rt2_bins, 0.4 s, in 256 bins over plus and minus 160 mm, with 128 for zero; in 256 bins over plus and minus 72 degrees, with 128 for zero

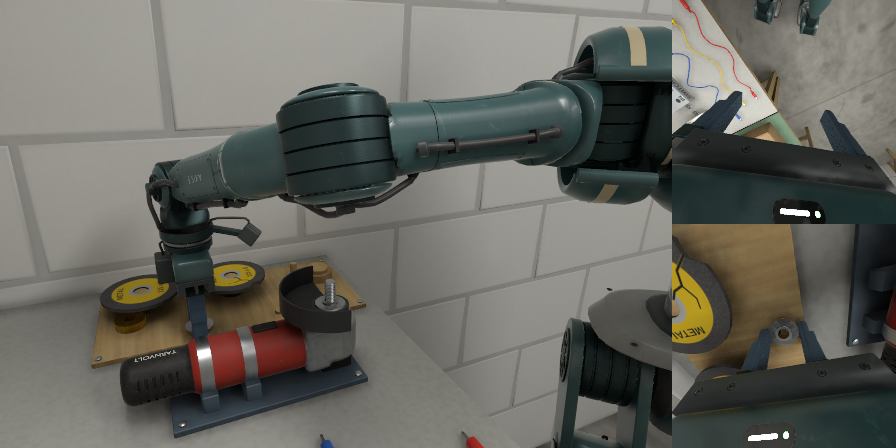R 138 -704 12, 0 0 -100, 74 67 0, 39. L 338 26 338, 0 0 -100, 1 100 0, 110. Base. Camera 598 -338 363, -89 -30 -34, -32 95 0

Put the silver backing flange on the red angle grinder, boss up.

0 128 128 133 128 128 128 188 128 128 128 128 128 128 0 128 128 128
